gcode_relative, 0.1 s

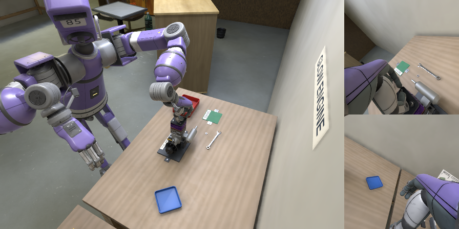R 428 -273 262, 0 0 -100, 100 -1 0, 69, tips 15 5 125, 21 89 125, 4 89 126, -12 89 122. L 503 129 157, 0 0 -100, -17 -99 0, 4, tips 18 -33 106, 18 -62 108, 7 -43 74, -10 -40 66. Base. Camera 876 -425 796, -46 58 -68, 79 61 -1

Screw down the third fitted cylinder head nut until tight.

T1 G91 G1 X0.0 Y0.0 Z0.0 A0.0 B0.0 C0.0 S69.1
T2 G91 G1 X0.0 Y0.0 Z0.0 A0.0 B0.0 C0.0 S3.0
T2 M100 (thumb) -1.0 -0.9 0.0
T2 M100 (index) 0.0 1.9 0.1
